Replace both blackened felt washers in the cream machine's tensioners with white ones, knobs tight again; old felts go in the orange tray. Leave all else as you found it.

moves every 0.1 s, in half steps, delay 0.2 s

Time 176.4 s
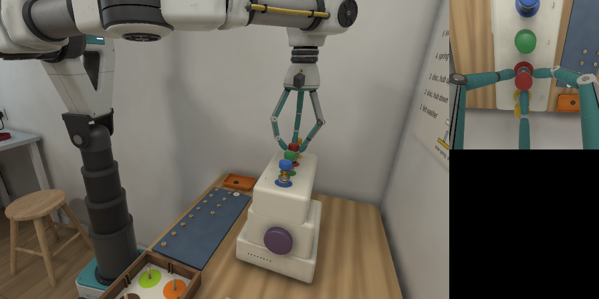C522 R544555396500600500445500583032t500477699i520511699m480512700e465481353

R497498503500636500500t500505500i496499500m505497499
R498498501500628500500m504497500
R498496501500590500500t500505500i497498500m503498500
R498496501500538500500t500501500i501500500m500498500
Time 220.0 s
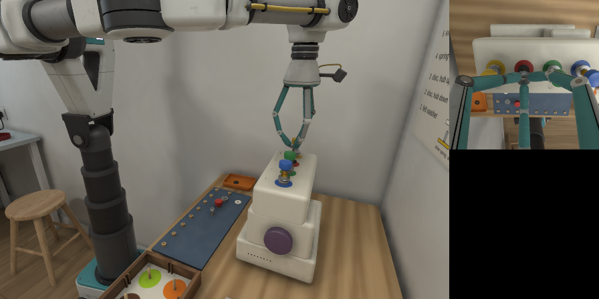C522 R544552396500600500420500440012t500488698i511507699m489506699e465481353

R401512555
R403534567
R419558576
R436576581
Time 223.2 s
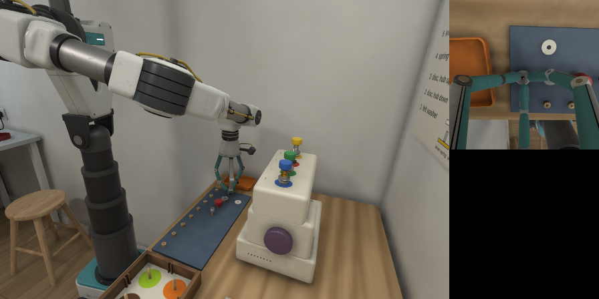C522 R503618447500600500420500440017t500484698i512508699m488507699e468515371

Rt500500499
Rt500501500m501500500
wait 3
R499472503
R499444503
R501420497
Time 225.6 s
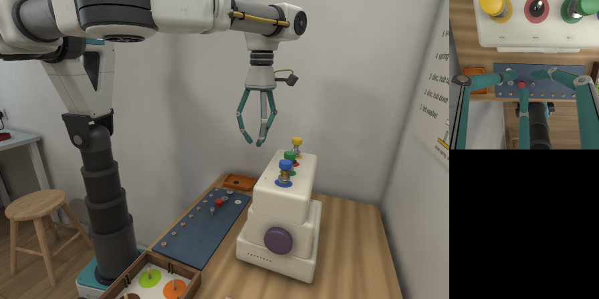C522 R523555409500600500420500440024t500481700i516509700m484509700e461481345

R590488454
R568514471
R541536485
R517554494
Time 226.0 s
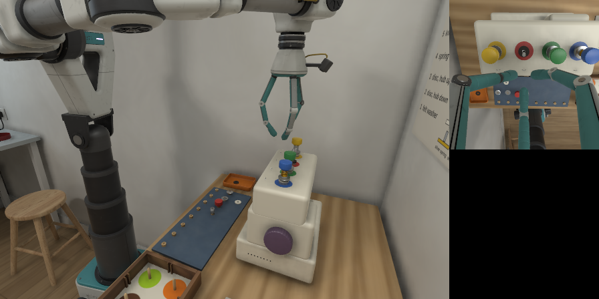C522 R538547398500600500420500440024t500481700i516509700m484509700e463479350

R504564501
R498564501
R499554503
R497532503
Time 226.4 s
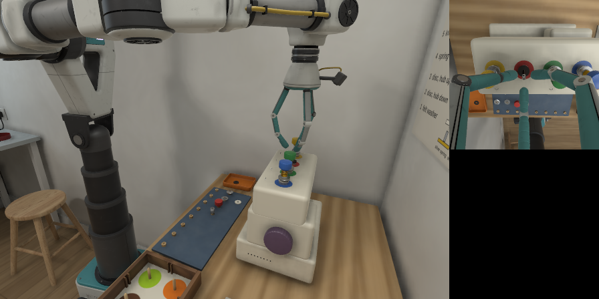C522 R544556396500600500420500440024t500481700i516509700m484509700e465483353

R499512503
hold
Rt500504500i497498500m503498500
Rt500506500i495497500m505497500
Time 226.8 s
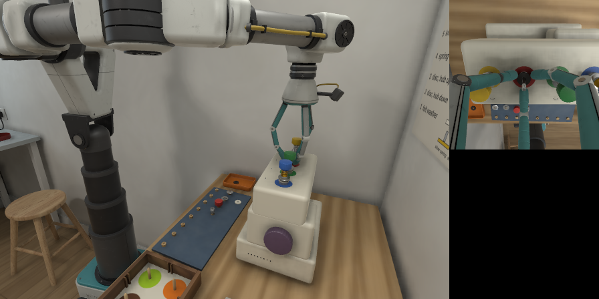C522 R544563396500600500420500440024t500481700i516509700m484509700e465487353

R497498503t500506500m505497500
Rt500506500i495497500m505497500
Rt500504498i496498498m504498498
Rt500507497i490494496m510494496
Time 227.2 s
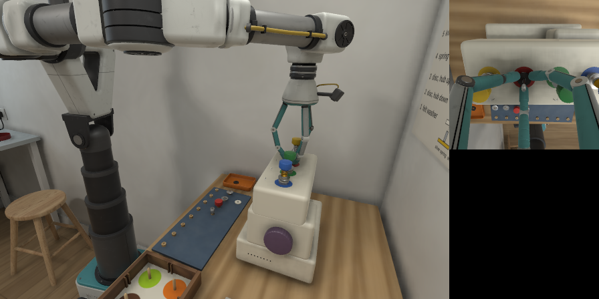C522 R544563396500600500420500440016t500486700i512507700m487507700e465487353

Rt500509497i489493496m512493496
Rt500509497i489493496m512494496
Rt500510497i487493495m513493495
Rt500511496i486492494m514492494
Rt500512496i484491494m516491494
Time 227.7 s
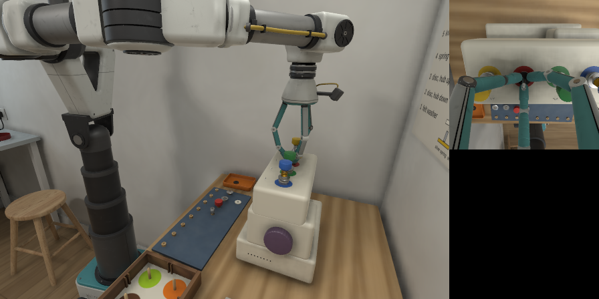C522 R544563396500600500420500440010t500490699i510506699m490506699e465487353

Rt500513495i483490493m517490493
R499498503t500514495i482489492m518490492
R499482503
R499462503
R499440503
R495430504
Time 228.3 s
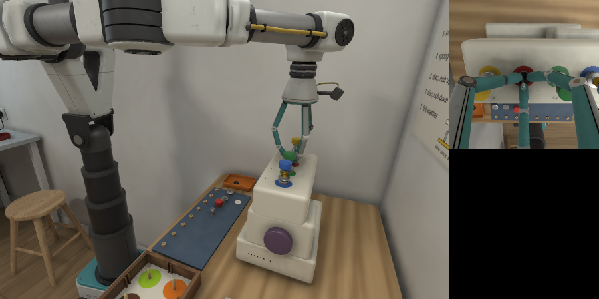C522 R544562396500600500420500440009t500490699i510506699m490506699e465487353

R489432506
R480442509
R453462522
R426482538
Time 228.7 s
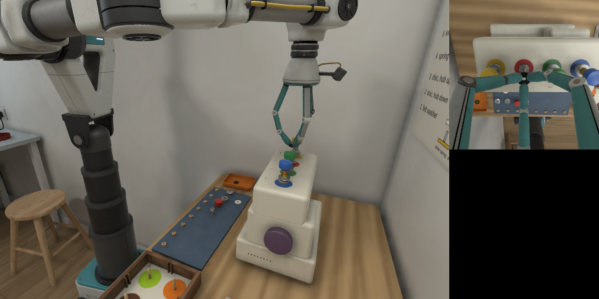C522 R543551396500600500420500440009t500490699i510506699m490505699e465481353

R410504556e478496463
R412522573
R430544589
R454560600
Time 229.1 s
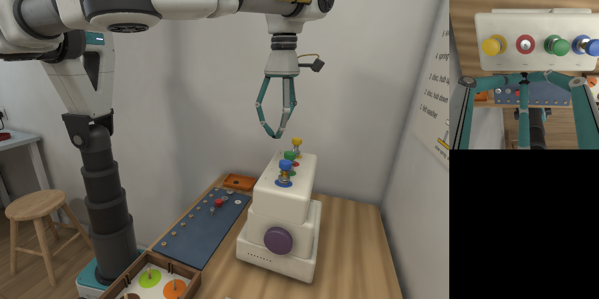C522 R531548403501600500420501440009t500490699i510506699m490505699e462479347

R473572606
R483576604
R487576605
R488576602
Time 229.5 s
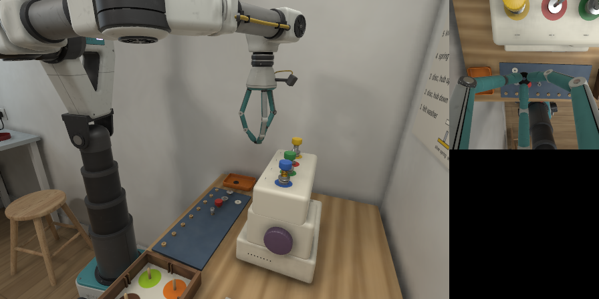C522 R523557418500600500420500440009t500490699i510506699m490505699e464482351

R488576602
R487576603
R489576604
R489576604
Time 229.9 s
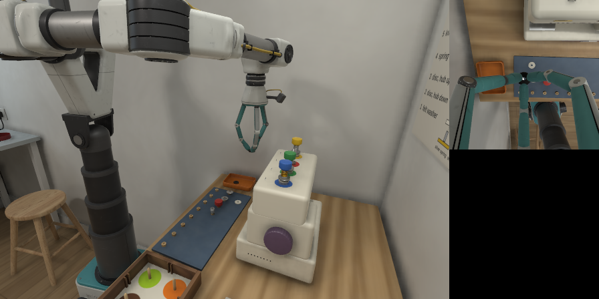C522 R521573438500600500420500440009t500490699i510506699m490505699e470490364

R489576604
R488576600
R489578587
R491576569
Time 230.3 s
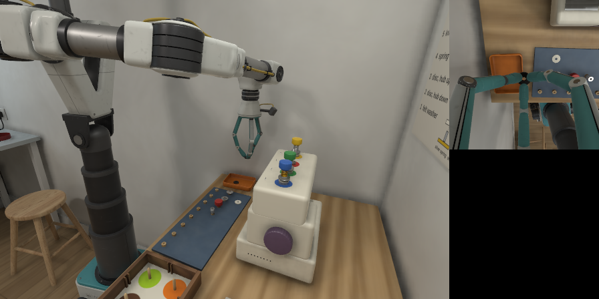C522 R520587456500600500420499440009t500490699i510506699m490505699e474498380

R494564543
R495544521
R498522507
hold
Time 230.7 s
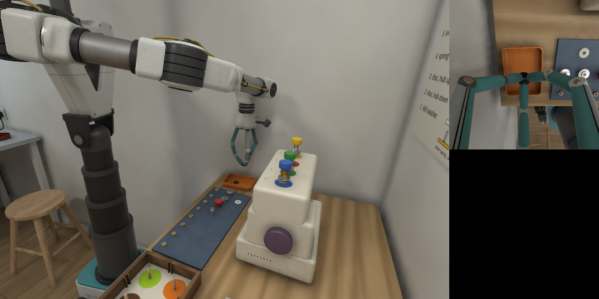C522 R518600468500600499420499441009t500490699i510506699m490505699e474506393

hold
hold
R498510501
R498524501
R498548501
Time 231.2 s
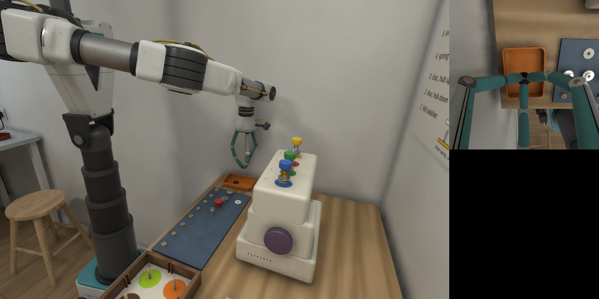C522 R518602468500600500420500440009t500490699i510506699m490505699e474508394

R499564503
R498570501
R499564503
R498550501
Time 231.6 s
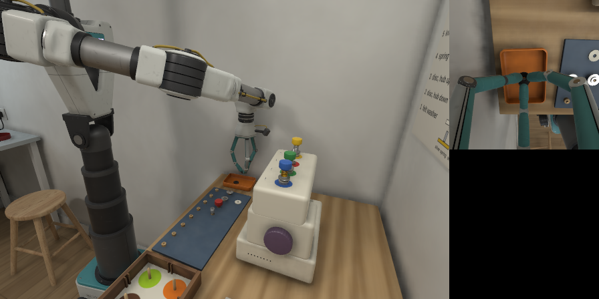C522 R518609468500600500420500440009t500490699i510506699m490505699e473512395

R497538503
R498522501t500509497i488492495m513493495
Rt500500499i497498498m503499498
Rt500494500i504502500m496503500
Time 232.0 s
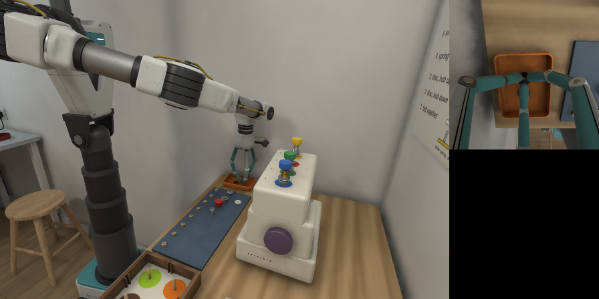C522 R518620468500600500420500441009t500490699i510506699m490505699e471518398

Rt500492500i505503500m495504500
R499498503t500493501i506504501m494504501
Rt500498501i503502501m498501501
Ri501500500
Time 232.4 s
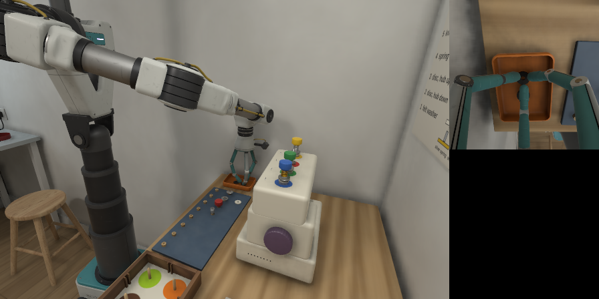C522 R518621468500600500420500440017t500484699i513507699m487508699e471518398

Rt500501500
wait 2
R498470501
R498446501500502500500
R499432496500506500500
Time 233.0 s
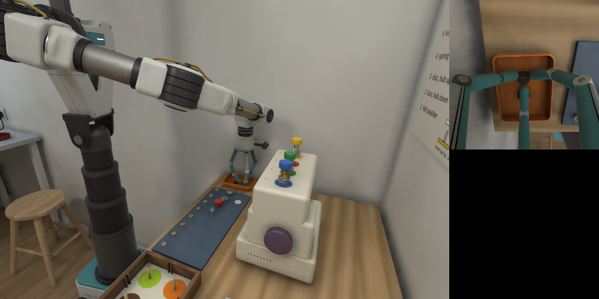C522 R518621468500600500420500440022t500483699i515509699m485509700e471518398

R495442487500510500500t500499500i501501500m499500499
R490460461500518500500
R483478432500526500500
R478490406500532500500
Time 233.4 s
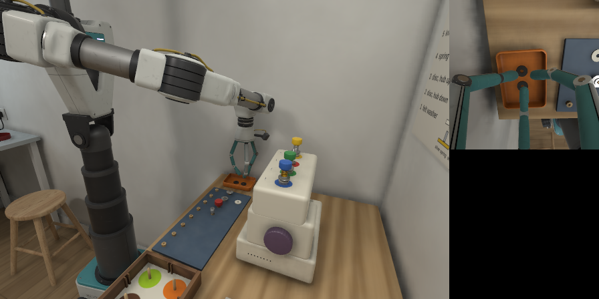C522 R518611466500600500417500444023t500482699i516509699m485509699e473513394

R475496390501536502500
R473496386501536502500
R475500390499536503500
R478512412498530501500e477494425
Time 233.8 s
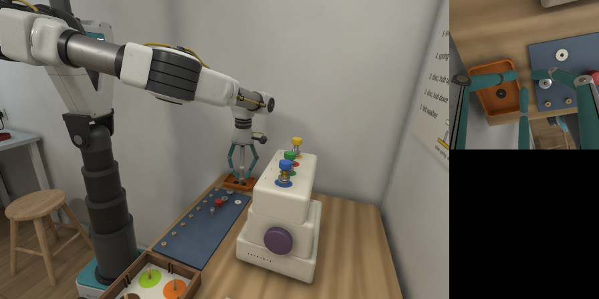C522 R515609449501600500408501461024t500482700i516509699m484509699e472510378

R486524437498526501500
R490528467
R495526487
R499516496500502500500
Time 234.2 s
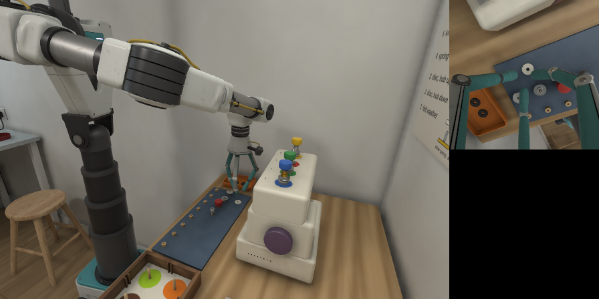C522 R512611435501600500403501477024t500482700i516509699m484509699e467509363

hold
R499500503
hold
hold
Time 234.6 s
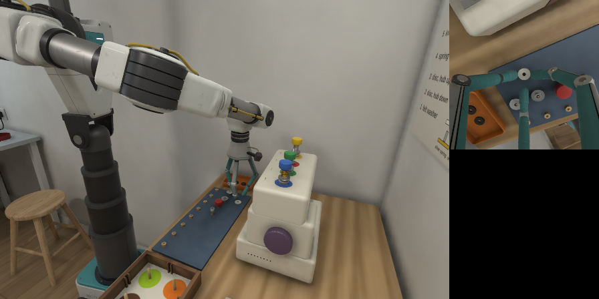C522 R511615433500600500402500481024t500482700i516509699m484509699e467511362

R499512503
R498526501
R496534501
R498530501
hold
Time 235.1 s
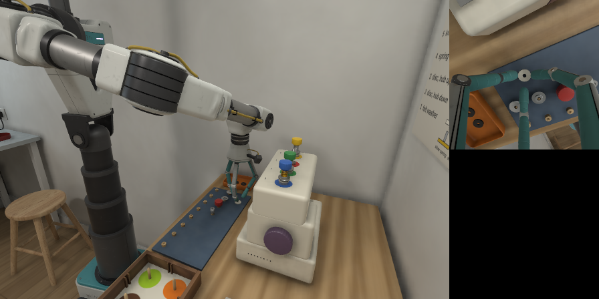C522 R511617433500600500402500480024t500482700i516509699m484509699e466512362

R499506503
hold
Rt500503500i498499500m502499500
Rt500505500i496498500m503498500
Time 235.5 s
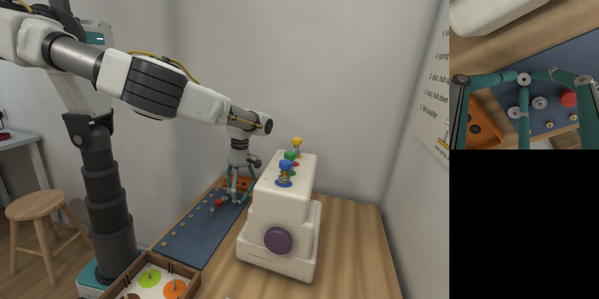C522 R511621433500600500402500480024t500482699i516509699m484509699e466515363

Rt500505500i496498500m503498500
Rt500505500i496498500m503498500
Rt500505500i496498500m503498500
Rt500501500i501500500m504498500
Rt500499500i501500500
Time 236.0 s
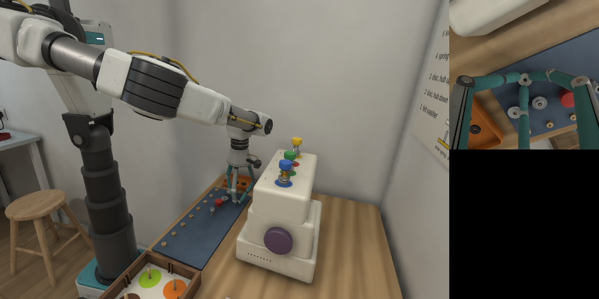C522 R511621433500600500402500480015t500487700i512507699m487507699e466515363

Rt500502499i497498499
Rt500507498i491495497m506497497
Rt500508498i490494497m507496497
hold
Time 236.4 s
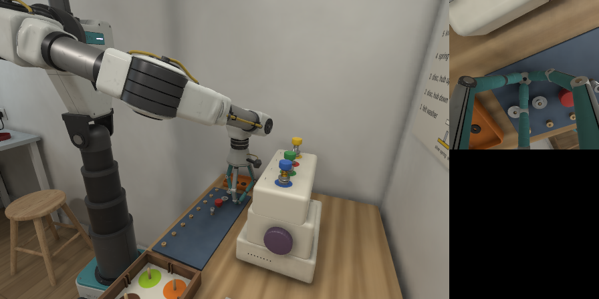C522 R511620433500600500402500480011t500490699i512507699m490505699e466514363

hold
R498474501t500511496i486492495m512493495
R498444501t500514495i483490493m516491493
R501416497i482489492
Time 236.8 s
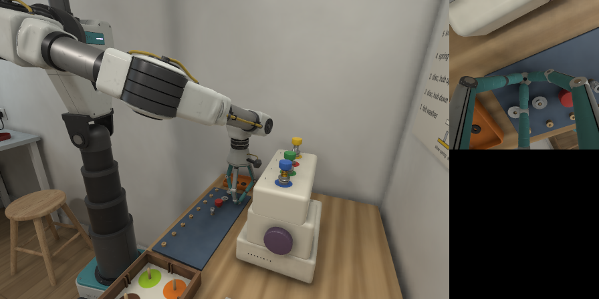C522 R511620433500600500402500480010t500491699i511507699m490505699e466514363

R505402490
R512392474498496501500
R519384459498492501500
R524380449501488502500
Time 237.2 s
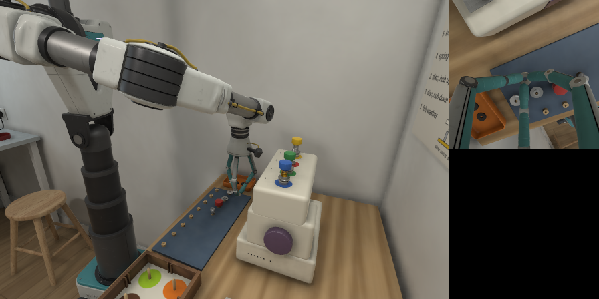C522 R511609432501600500402501480009t500491699i511507700m490506699e466508360

R523378447501484502500
R525380446500480500500
R526378448498478501500
R526380448498478501500
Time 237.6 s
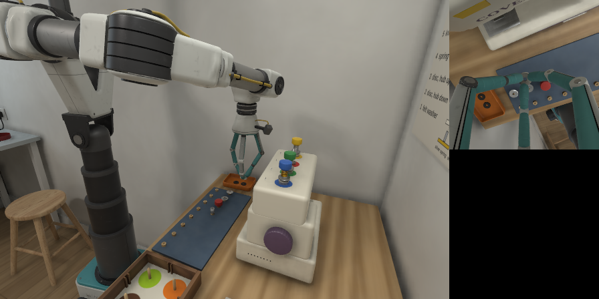C522 R515588424500600500403500474009t500491699i511507700m490506699e465497352

R526380448498476501500
R529382445500476500500
R537386444500476500500
R557404441500478500500
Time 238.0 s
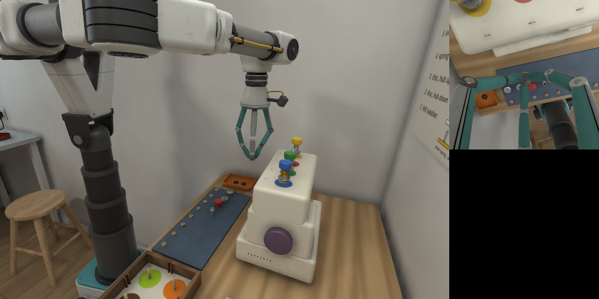C522 R520567414500600500408500461009t500491699i511507700m490506699e462486347

R579428441498478501500
R591460447498480501500
R593484457500484500500
R568512471499488498500
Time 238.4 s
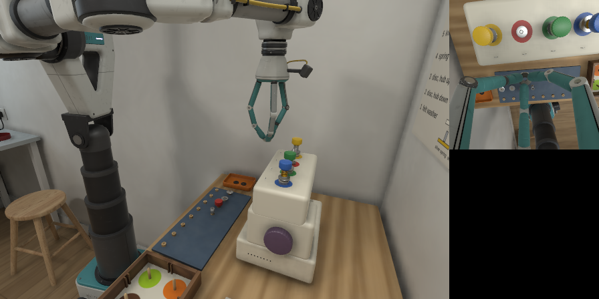C522 R530550403500600500414500448009t500491699i511507700m490506699e461479346

R541528485499492498500
R517528494
R504518501
R498508501
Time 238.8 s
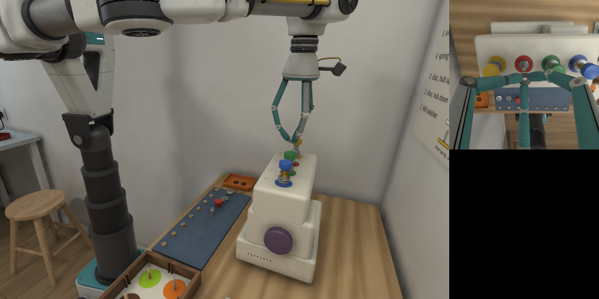C522 R543550396499600501419500441009t500491699i511507700m490506699e465480353

hold
hold
hold
hold
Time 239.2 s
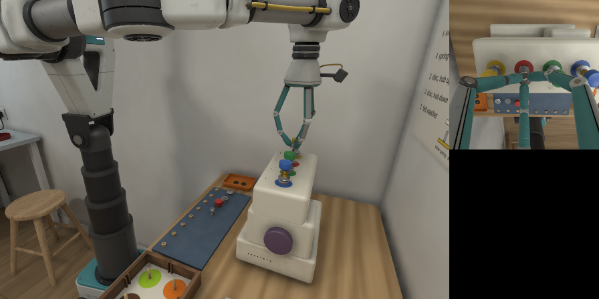C522 R544553396500600500419500441009t500491699i511507700m490506699e465481353

R498500505
R498502507
R500506506
R499508504
R499508503
hold
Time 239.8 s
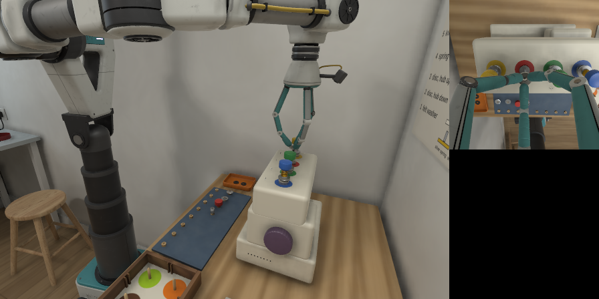C522 R544553396500600500419500441009t500491699i511507700m490506699e465482353

hold
hold
R497506503
R497514503
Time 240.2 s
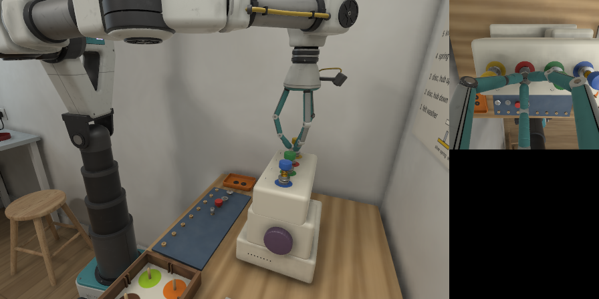C522 R544555396500600500419500441009t500491699i511507700m490506699e466482354

R499526503
R499532503
R497534503
R497528503
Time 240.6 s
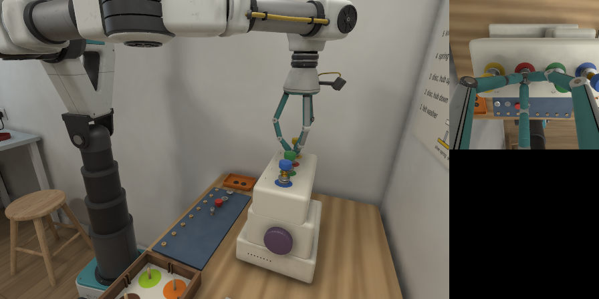C522 R544558396500600500419500441009t500491699i511507700m490506699e466484353

R498516501t500508496i488492494m511494495
R498506501t500498499i497498498m501499499
Rt500492500i504502499m495503500
R497498503t500491501i505503500m494504501
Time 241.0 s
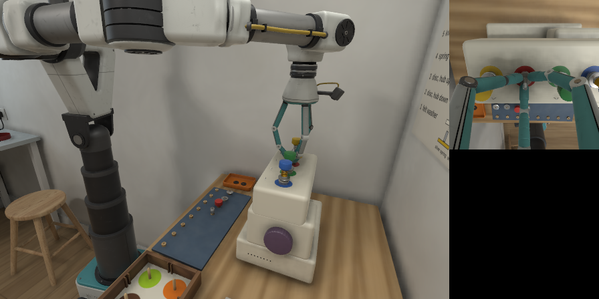C522 R544563396500600500419500441009t500491699i511507699m490506699e466486353

Ri506504501m494504501
Ri503501501
Rm499500500
hold
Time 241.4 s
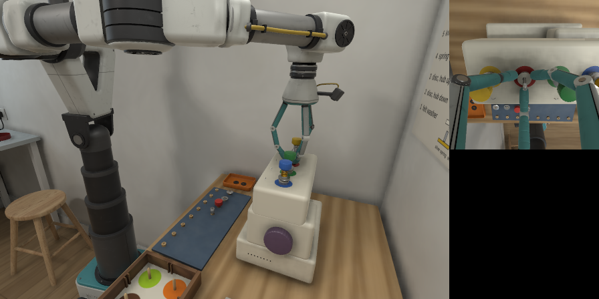C522 R544563396500600500419500441024t500482699i516509699m484509699e466487353

Ri499500500
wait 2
R499480503
R499462503
R499440503
R495434504
R489434506e498464501
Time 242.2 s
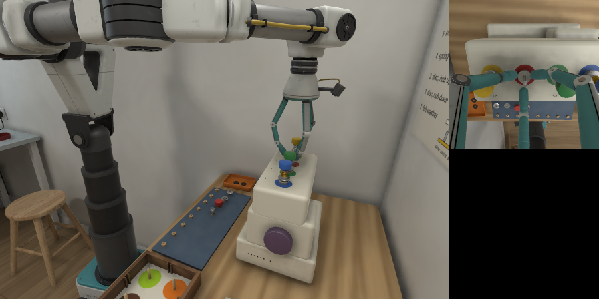C522 R544559396500600500419500441024t500481699i516509699m484509699e466485353

R476444511i501500500
R448462526
R417484541
R400514558
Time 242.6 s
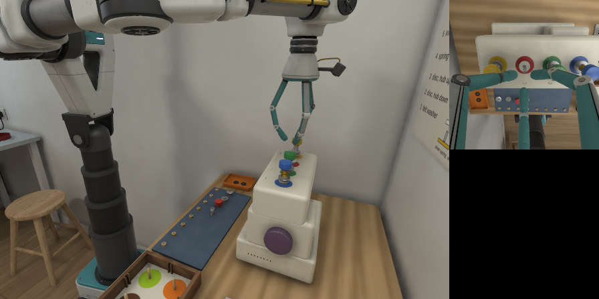C522 R543550397500600500419500441024t500481699i516509699m484509699e465479353

R401540568
R417568577
R435588579
R450598580
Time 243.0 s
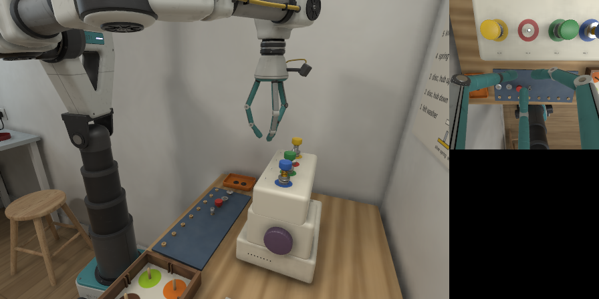C522 R526552407501600500419501441025t500481699i517509699m484509699e461479346

R457604580
R461604580
R461606578
R461606578e522550547
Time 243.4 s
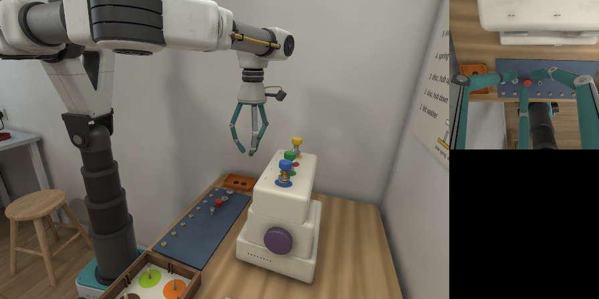C522 R517570421500600500419500441025t500481699i517509699m484509699e463487349

R459606579e521550552
R461604578e517556553
R462604576
R467604567
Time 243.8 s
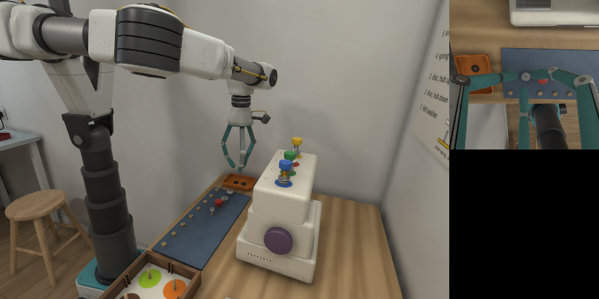C522 R510589435500600500419500441025t500481699i517509699m484509699e467496358

R473600555
R481578535
R489552517
R496526506
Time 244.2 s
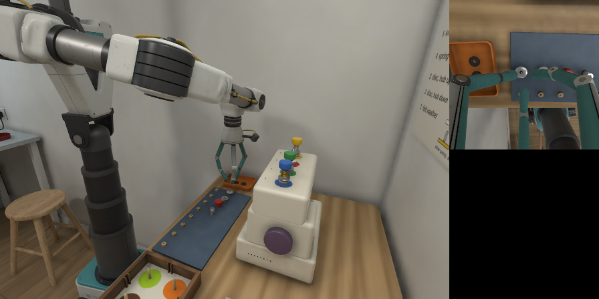C522 R505608446500600500419500441025t500481699i517509699m484509699e470507368

hold
hold
hold
R499510503
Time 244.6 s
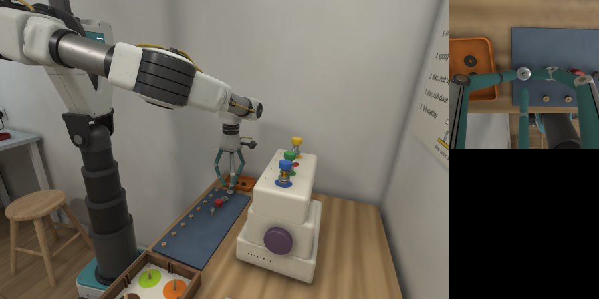C522 R504613447500600500419500441025t500481699i517509699m484509699e469511370

R499522503
R499530503
R499528503
R499518503
hold
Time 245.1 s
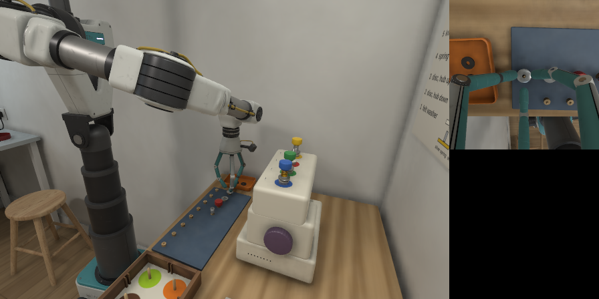C522 R504615447500600500419500441025t500481699i517509699m484509699e469513371

hold
Rt500502500i497499500m503499500
Rt500505500i493496500m504498500
Ri496498500m504498500
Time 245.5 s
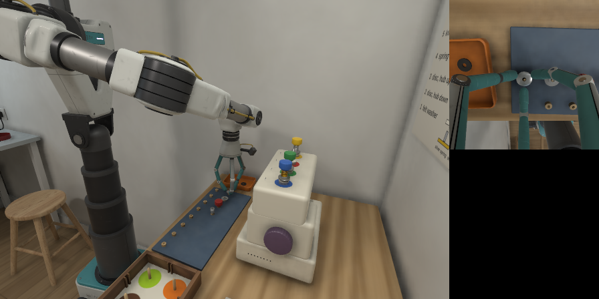C522 R504619447500600500419500441025t500481699i517509699m484509699e469514371

Rt500505500i499500500m504498500
Rt500502500i496498499m503498499
Rt500506498i490494497m508495497
Rt500508497i487492496m511494496
